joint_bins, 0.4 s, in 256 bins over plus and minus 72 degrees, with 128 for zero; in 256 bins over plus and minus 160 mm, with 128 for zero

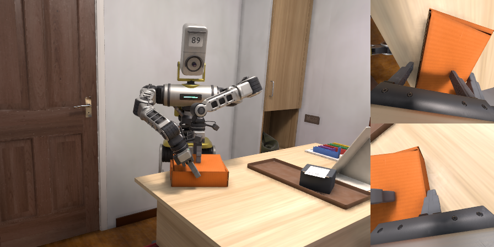R joints 85 5 -101 36 -52 66 109, 593 17 60, -3 54 -84, 100 6 0, 0. L joints 108 12 -116 90 -77 67 -14, 463 22 89, 9 1 -100, 99 7 9, 91. Torso joints 419. Base. Camera 1758 -73 507, -98 3 -20, 2 100 4

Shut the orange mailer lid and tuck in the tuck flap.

128 128 128 127 128 128 128 0 124 127 127 126 127 126 128 209 128 128 128 128
